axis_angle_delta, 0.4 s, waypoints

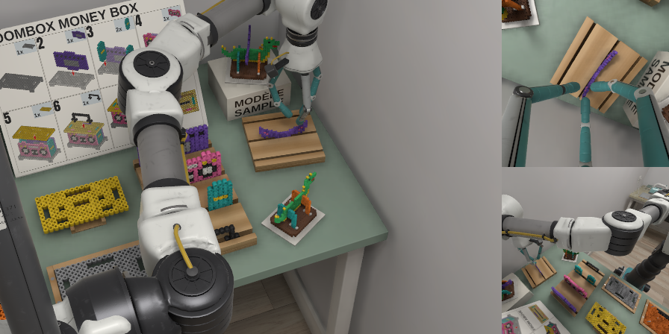R 568 -598 872, -2 0 -100, 99 -13 -2, 19, tips 0 -16 200, 14 8 199, -14 8 200. Base. Camera -527 -46 2101, 61 -25 -75, -37 -93 1

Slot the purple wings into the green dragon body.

position: 1.3 -0.4 -1.3; rotation: 0.07 -0.30 -0.95 3.0; gripper: 1.9; thumb: 0.0 0.0 0.0; index: -0.1 0.0 0.1; middle: 0.0 0.0 0.0
base: 0.0 0.0 0.0
